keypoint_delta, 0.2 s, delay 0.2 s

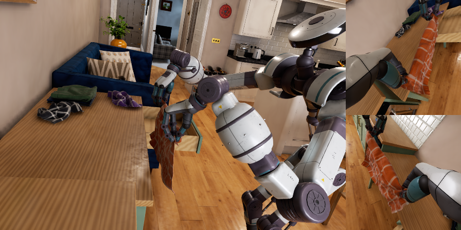R 6 406 1223, -1 100 -2, -65 -2 -76, 0, tips 21 50 152, 25 69 153, 5 65 155. L 70 407 865, 0 100 1, 86 0 -50, 0, tips 21 -46 153, 30 -63 155, 4 -58 153. Base. Camera 1436, 5 35 93, 99 -15 0

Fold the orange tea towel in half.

R500519499500501502500501502t505533484i503479491m501487493 L499519500503499500503500500t506463483i499527486m504511494 B500500500
